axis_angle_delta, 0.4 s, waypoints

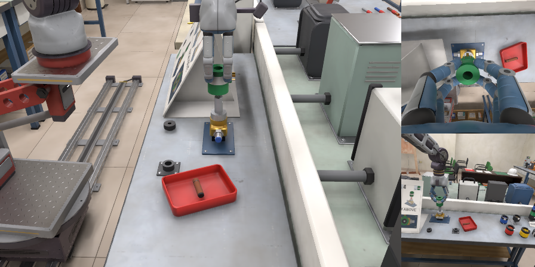R 805 -328 163, 1 -1 -100, 8 -100 1, 22, tips 19 -19 146, 18 18 146, -18 19 146, -18 -20 146. Base. Camera 866 -1019 463, -12 83 -54, 99 13 -2

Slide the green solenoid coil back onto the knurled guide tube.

position: 0.1 0.0 -1.3; rotation: 0.22 0.19 -0.96 0.9; gripper: 0.7; thumb: 0.0 1.1 -0.4; index: 0.0 -1.5 -0.6; middle: 0.0 -1.7 -0.6; ring: 0.0 1.6 -0.6
base: 0.0 0.0 0.0
